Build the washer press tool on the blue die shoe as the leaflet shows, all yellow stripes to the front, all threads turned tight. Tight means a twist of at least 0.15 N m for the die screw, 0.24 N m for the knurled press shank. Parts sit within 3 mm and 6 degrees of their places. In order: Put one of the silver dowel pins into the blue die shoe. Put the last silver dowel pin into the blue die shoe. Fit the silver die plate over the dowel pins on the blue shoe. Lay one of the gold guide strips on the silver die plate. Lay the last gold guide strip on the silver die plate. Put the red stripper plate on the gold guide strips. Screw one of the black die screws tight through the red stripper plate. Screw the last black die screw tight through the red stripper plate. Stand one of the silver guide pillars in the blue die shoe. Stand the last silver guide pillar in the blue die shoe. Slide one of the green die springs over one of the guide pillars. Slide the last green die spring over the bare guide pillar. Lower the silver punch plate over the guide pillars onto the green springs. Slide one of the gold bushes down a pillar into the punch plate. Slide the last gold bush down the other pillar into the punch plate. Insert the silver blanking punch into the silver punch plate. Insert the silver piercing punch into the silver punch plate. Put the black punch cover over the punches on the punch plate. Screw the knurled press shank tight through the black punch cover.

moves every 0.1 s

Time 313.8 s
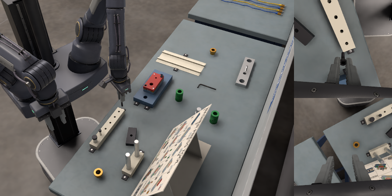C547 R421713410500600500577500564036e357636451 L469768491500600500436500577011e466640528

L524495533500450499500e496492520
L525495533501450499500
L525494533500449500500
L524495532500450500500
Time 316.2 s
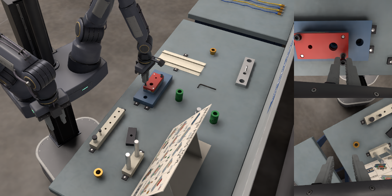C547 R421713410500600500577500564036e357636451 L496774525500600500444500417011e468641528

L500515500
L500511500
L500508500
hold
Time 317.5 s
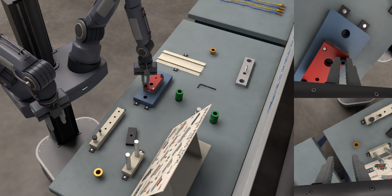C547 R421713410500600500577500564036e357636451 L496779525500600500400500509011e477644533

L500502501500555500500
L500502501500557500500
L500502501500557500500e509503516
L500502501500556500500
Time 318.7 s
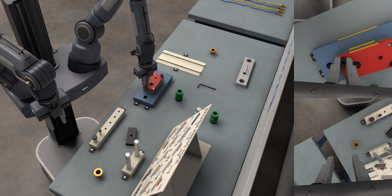C547 R421713410500600500577500564036e357636451 L496779525500600500586500551011e484647552

L500501501500555500500e507507514
L500501501500556500500
L500501501500556499500
L500501501500555499500
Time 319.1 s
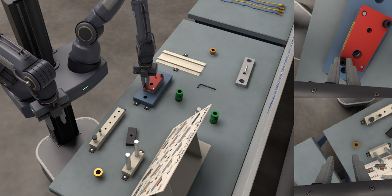C547 R421713410500600500577500564036e357635451 L496779525500600500595500470011e486650558

L500501501500556500500
L500501501500556500500
L500501501500555500500
L500501501500556500512
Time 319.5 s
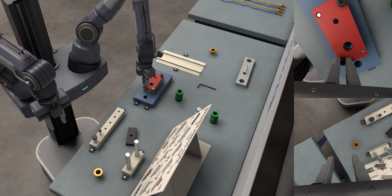C547 R421713410500600500577500564036e357636451 L496779525500600500542500409011e487652562

L500501501500556500500
L500501501500552500500e505507512
L500501501500533500500
hold
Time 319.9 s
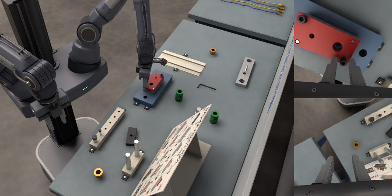C547 R421713410500600500577500564036e357636451 L496779525500600500483500401023e489654566

hold
L499499501500500499500
hold
hold
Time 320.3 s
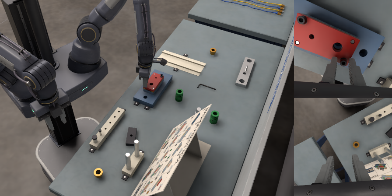C547 R421713410500600500577500564036e357636451 L496779525500600500483500401023e489654566

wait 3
L499499500
hold
hold
L499499500500477500500
L499499500500454500500
L499499500500445500500
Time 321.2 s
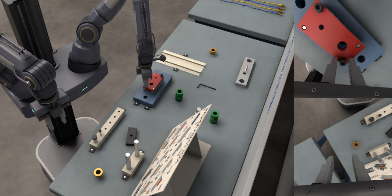C547 R421713410500600500577500564036e357636451 L496779525500600500527500404023e488653564

L499500500500445500500
L499500501500445500500
L499499501500445500500
L499499500500444500500
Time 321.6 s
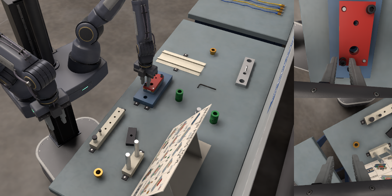C547 R421713410500600500577500564036e357636451 L496779525500600500585500447023e487651559

L499499500500445500500e498497491
L499500500500445499500
L499500501500446500500
L499499500500446500500
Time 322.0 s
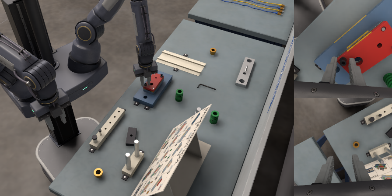C547 R421713410500600500577500564036e357635451 L496779525500600500593500536023e485649555

L499499501500445500500
L499499500500444500500
L499500501500446500500
L499500500500445500500
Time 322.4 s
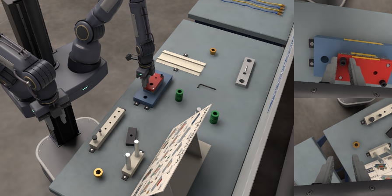C547 R421713410500600500577500564036e357635451 L496779525500600500544500590023e483647548

L499499500500446500500
L499499500500445500500e495498488
L499499501500446500500
L499499501500444500500
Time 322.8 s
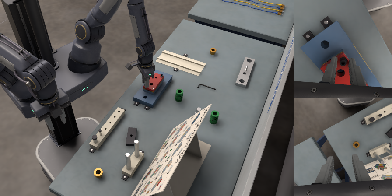C547 R421713410500600500577500564036e357636451 L496779525500600500454500589023e480646543

L499500500500446500500
L499500500500446500500
L500499501500446500500
L499499501500445500500
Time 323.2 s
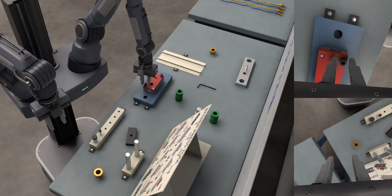C547 R421713410500600500577500564036e357636451 L496779525500600500403500525023e478645536

L499500500500445500500e496500487
L499500500500445499500
L500499501500446499478
L499499501500446500500
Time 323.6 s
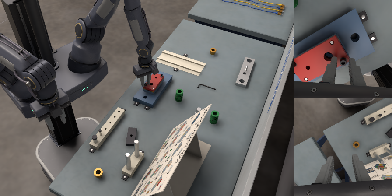C547 R421713410500600500577500564036e357636451 L496779525500600500417500445023e476645530

L499499500500448500500
L499500500500469500500
L499500501500490500500
hold
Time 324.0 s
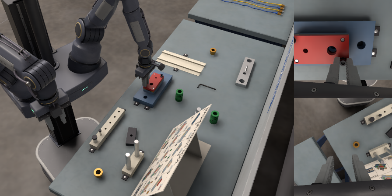C547 R421713410500600500577500564036e357636451 L496779525500600500444500417012e474645526

hold
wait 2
L499500500500524500500e505500509
L499500500500547500500
L499500501500554500500
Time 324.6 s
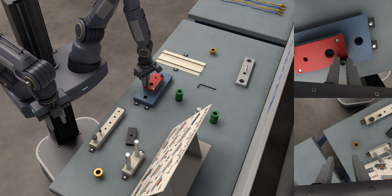C547 R421713410500600500577500564036e357636451 L496779525500600500419500441012e475645529

L499500501500555500500
L499500501500556501500
L499500501500554500500
L499500501500554500500
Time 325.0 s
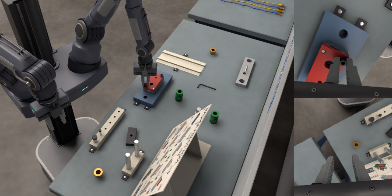C547 R421713410500600500577500564036e357636451 L496779525500600500402500521012e478645535

L499500501500555500500
L499500501500556500500
L499500501500555500500e507503517
L499500500500555500500
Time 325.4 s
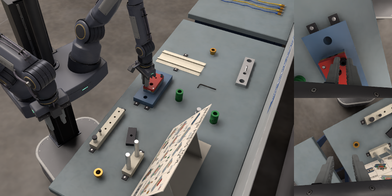C547 R421713410500600500577500564036e357636451 L496779525500600500451500587012e480645542

L499500500500554500500
L499500500500554500500
L499500500500555500500
L500500500500554500500
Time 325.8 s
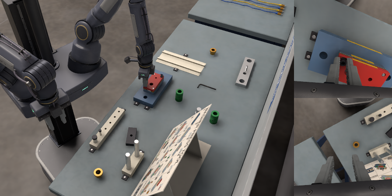C547 R421713410500600500577500564036e357636451 L496779525500600500531500595012e482647548

L500500500500555500500
L499500500500556500500
L499500500500555500500
L499500500500554500500
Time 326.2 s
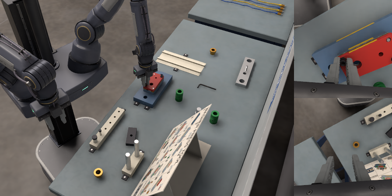C547 R421713410500600500577500564036e357636451 L496779525500600500591500540012e485648554

L499500500500554500500
L499500500500555500500
L499500500500555500500e506506514
L499500500500555500500
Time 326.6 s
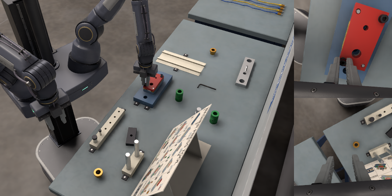C547 R421713410500600500577500564036e357636451 L496779525500600501592500460012e487651559

L499500500499555500500
L499500500499555500500
L499500500500556500510
L499500500500555500500
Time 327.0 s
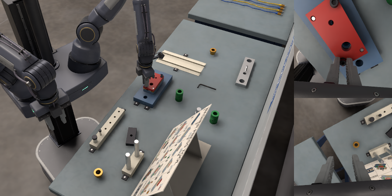C547 R421713410500600500577500564036e357636451 L496779525500600500531500405012e488653564

L499500500500551500500
L499500500500531500500
hold
hold
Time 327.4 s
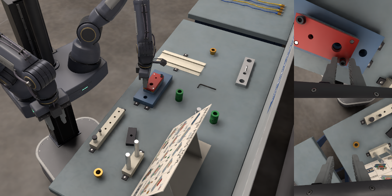C547 R421713410500600500577500564036e357636451 L496780525500600500483500402022e489654566

hold
L499499501499500500500
hold
L499499500500500500500
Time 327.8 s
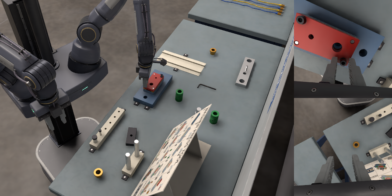C547 R421713410500600500577500564036e357636451 L496779525500600500483500402022e489654566

hold
hold
L499499501500477500500
L499499501500453500500
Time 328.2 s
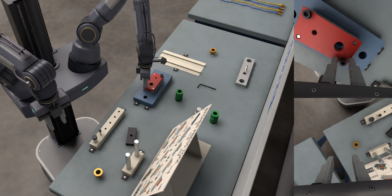C547 R421713410500600500577500564036e357636451 L496779525500600500507500400022e489654565

L499499500500445500500e498496492
L499500500500446500500
L499500501500445500500
L499499501500445500500
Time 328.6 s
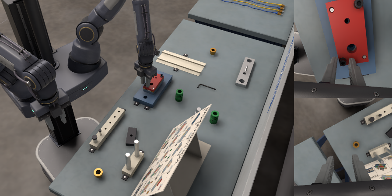C547 R421713410500600500577500564036e357635451 L496779525500600500571500430022e487652561

L499499500500445500500
L499499500501446500500
L499499500501445500500e498497490
L499500501500445500500
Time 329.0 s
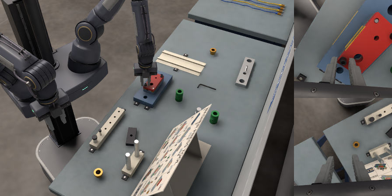C547 R421713410500600500577500564036e357635451 L496779525500600500600500507022e486650556

L499500501500445500500
L499499500500444500500
L500499500500446499500
L499499500500446499500
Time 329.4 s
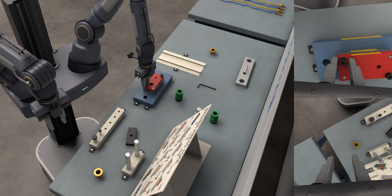C547 R421713410500600500577500564036e357635451 L496779525500600500553500585022e484648550

L499499501500446500500
L499500501500445500500
L499500500500445500500
L499499500500446500500
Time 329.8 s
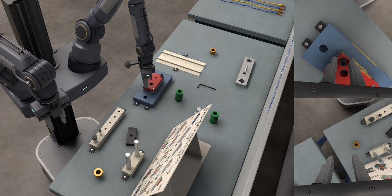C547 R421713410500600500577500564036e357635451 L496779525500600500472500596022e481646544

L499499501500445500500
L499500501500446500500e496499489
L499500500500446500500
L499499500500445499500
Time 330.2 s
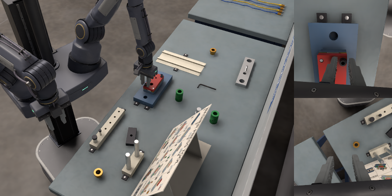C547 R421713410500600500577500564036e357636451 L496779525500600500416499554022e479645538

L499499500500445499500
L499499501500447500500
L500499501500446500500
L500500500500446500478
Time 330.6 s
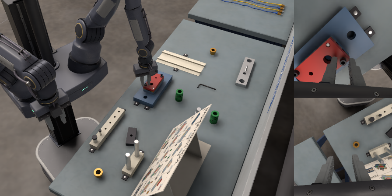C547 R421713410500600500577500564036e357636451 L496779525500600500407500463022e476645531

L499500500500445500500e497501488
L499499500500450499500
L499499501500469499500
L499499501500489500500
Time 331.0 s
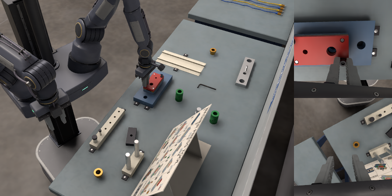C547 R421713410500600500577500564036e357636451 L496779525500600500444500417012e475645527

hold
hold
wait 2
L499500501500523500500
L499500501500547500500
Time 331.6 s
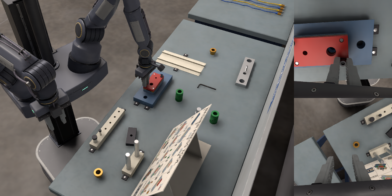C547 R421713410500600500577500564036e357635451 L496779525500600500433500426012e475645528

L499500501500555500500
L499500501500554500500
L499500501500554500500
L499500501500555500500
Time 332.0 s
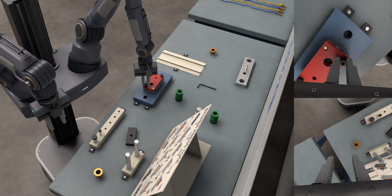C547 R421713410500600500577500564036e357636451 L496779525500600500401500489012e477645533

L499500501500555500500
L499500501500555500500e507502517
L500500501500555500500
L500500501500554500500
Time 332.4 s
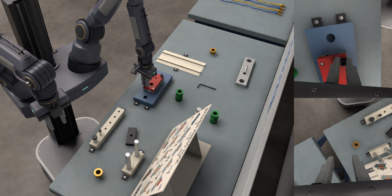C547 R421713410500600500577500564036e357636451 L496779525500600500433500575012e480646540

L500500501500554500500
L500500501500554500500
L500500500500555500500
L500500500500555500500
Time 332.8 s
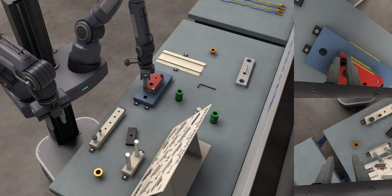C547 R421713410500600500577500564036e357636451 L496779525500600500511500599012e482647547

L500500500500554500500
L500500500500554500500
L500500500500556500500
L500500500500555500500
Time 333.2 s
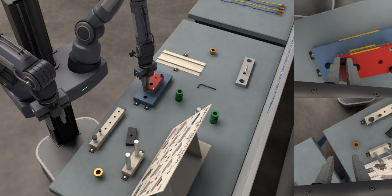C547 R421713410500600500577500564036e357636451 L496779525500600501581500559012e485648552

L500500500499554500500
L500500500499556500500e506506515
L499500499500555500500
L499500499500555500500
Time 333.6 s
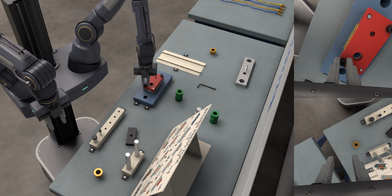C547 R421713410500600500577500564036e357635451 L496780525500600500598500480012e487650558

L499500499499556500500
L499500500499554500500
L499500500500554500500
L499500500500555500510
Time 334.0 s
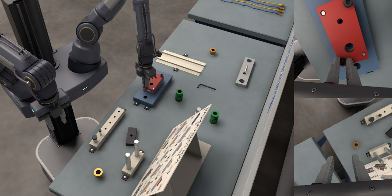C547 R421713410500600500577500564036e357635451 L496780525500600500550500414012e488653562

L499500500500555500500e504507512
L499500500500552500500
L499500500499531500500
L499499500500511500500
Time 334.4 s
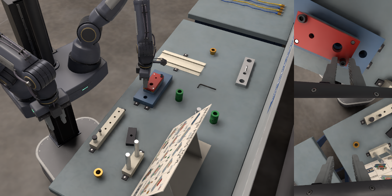C547 R421713410500600500577500564036e357636451 L496780525500600500484500401022e489655566

L498499501500502500500
hold
hold
hold
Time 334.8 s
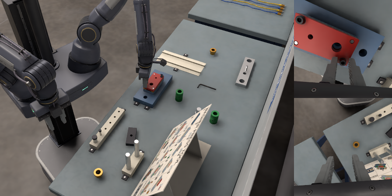C547 R421713410500600500577500564036e357636451 L496780525500600500482500402022e489655567

L500499500500476500500
L500499500500453500500
L499499500500446500500
L499500500500446500500
